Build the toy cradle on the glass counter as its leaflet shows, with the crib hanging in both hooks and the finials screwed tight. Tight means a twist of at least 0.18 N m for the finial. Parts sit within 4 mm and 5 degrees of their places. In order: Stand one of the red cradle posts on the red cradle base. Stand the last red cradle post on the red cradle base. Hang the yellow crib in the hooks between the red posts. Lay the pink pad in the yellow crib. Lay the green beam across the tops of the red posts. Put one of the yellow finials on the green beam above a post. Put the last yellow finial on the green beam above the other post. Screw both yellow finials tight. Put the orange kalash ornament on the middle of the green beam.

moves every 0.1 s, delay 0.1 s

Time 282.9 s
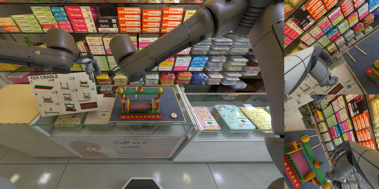C542 R497570362545589506472508596045t514520634i526581635m507581636r489543571e567494320 L432575371500600500500500400047t513481634i525418636m506418635r489457571e369502284 E500543

R508463509486506504500t502511500i500490500m500489500
R508471509485505505500t502510500i500490500m500489500
R507481509485505505500t502509500m500495499
R507489508486505505500t500502500i500496500m500495499
R506493506488504504500t500503500i500496500m500497500
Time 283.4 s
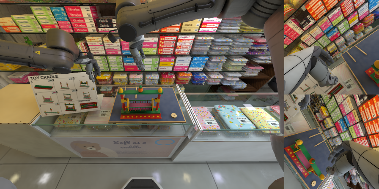C542 R500556366536590477479532592015t516535634i526567635m507566635r489543571e570493319 L432575371500600500500500400047t513481634i525418636m506418635r489457571e369502284 E500543

R506495506490504503500i500499500m500499500
R506497506490504503500t501507498i499497499m500498499r500500498e495507505
R507498506488504503500t500501500i500499500m500499500r500500501e494508506
R507499506488504504500t500501500m500499500r500500501
R507501507488504504500t500504499i500498499m500498499r500500499
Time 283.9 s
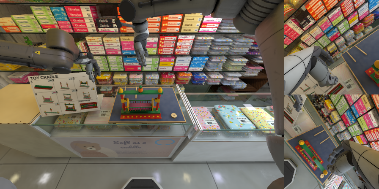C542 R502554369528585455483551585008t517539634i525563635m507563635r489543571e568498322 L432576371500600500500500400047t513481634i525418636m506418635r489457571e369502284 E500543

R507503507488504504500t500499500i500501500m500501500r499500500
R506505506488504504500i500501501m500501501r500500501
R506507505489504503500t499497501r500500501
R506508505490504503500
R506511505491504503500
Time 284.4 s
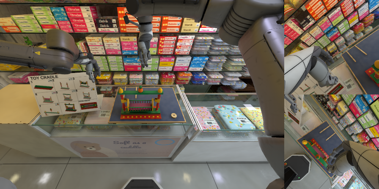C542 R504557372518574435485567573010t516537634i526564636m507564635r489543572e566506326 L432576371500600500500500400047t513481634i525418636m506418635r489457571e369502284 E500543

R506516504491503503500
R506521504490503503500
R506526504490503503500
R505530504492503503500
R505535503493503502500e492525508
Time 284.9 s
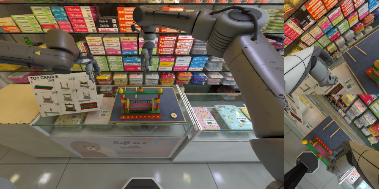C542 R506568375509561421485579560010t516537634i525564636m507564635r489543572e564518331 L432576371500600500500500400047t513481634i525418636m506418635r489457571e369502284 E500543

R504538501494502501500
R503540501495502502500
R503541501496502502500
R504542501496502501500
R504542501495502501500
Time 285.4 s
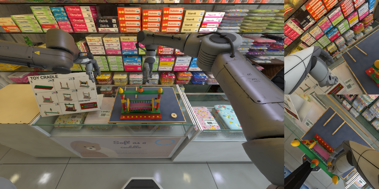C542 R508589376504552415485585551010t516537634i525564636m507564635r489543572e562533335 L432575371500600500500500400047t513481634i525418636m506418635r489457571e369502284 E500543

R503541499496502502500e488529505
R503537497497502502500
R504528493498501501500
R505521490498500501500
R505514488
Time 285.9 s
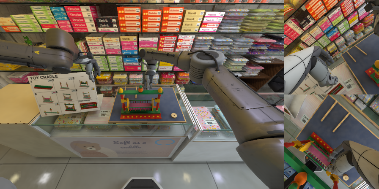C542 R509608375501545411484588545010t516537634i525564636m507564635r489543572e562544336 L432575371500600500500500400047t513481634i525418636m506418635r489457571e369501283 E500543

R504510486500501500500
R503508484
R504506484
R505505485
R505504487
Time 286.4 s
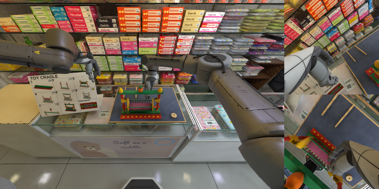C542 R510614368500545411484588544010t516537634i525564636m507564635r489543572e571544335 L432575371500600500500500400047t513481634i525418636m506418635r489457571e369502284 E500543

R505502491
R505500495
R505500497
R504500498e498499500
R504499498
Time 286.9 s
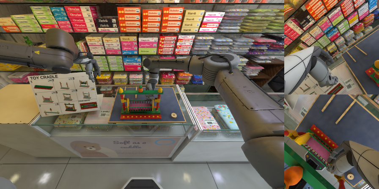C542 R512616365500545411484588544010t516537634i525564636m507563635r489543572e574544334 L432575371500600500500500400047t513481634i525418636m506418635r489457571e369501284 E500543

R504499498
R504500498
R504499499
hold
hold
